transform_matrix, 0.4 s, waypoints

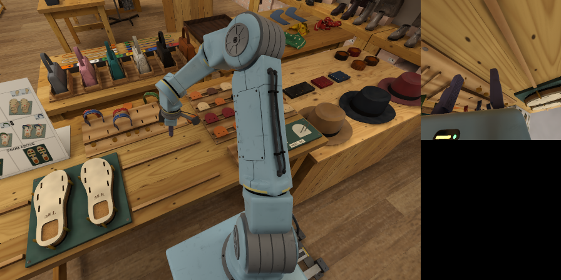R 552 61 43, -1 16 -99, -91 40 7, 52. Base. Camera 9 151 625, 58 -28 -77, -43 -90 0
matrix: -0.405 -0.914 -0.006 0.552 -0.904 0.399 0.156 0.061 -0.140 0.069 -0.988 0.043; gripper: 0.052
base: 0.000 0.000 0.000

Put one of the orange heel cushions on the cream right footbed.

matrix: 0.021 -1.000 -0.002 0.609 -0.978 -0.021 0.209 -0.059 -0.209 -0.003 -0.978 0.029
